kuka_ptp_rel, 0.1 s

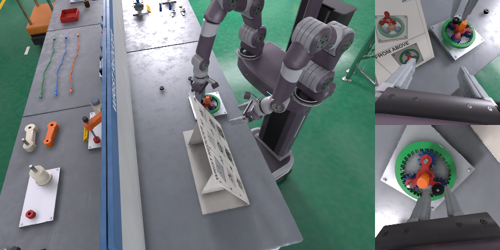R joints -3 17 35 110 0 18 64, 375 -171 73, 1 0 -100, 87 50 1, 31. L joints 0 -4 59 124 117 44 2, 316 50 112, 33 -62 -71, -88 -47 0, 90. Torso joints 695. Base. Camera 872 593 974, -30 -56 -77, -85 52 -4

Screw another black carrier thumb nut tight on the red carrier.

R: PTP_REL {A1 2.95, A2 0.42, A3 -0.80, A4 -1.31, A5 0.19, A6 1.73, A7 -2.63}
L: PTP_REL {A1 -0.03, A2 0.09, A3 -0.08, A4 -0.06, A5 -0.04, A6 -0.04, A7 0.10}
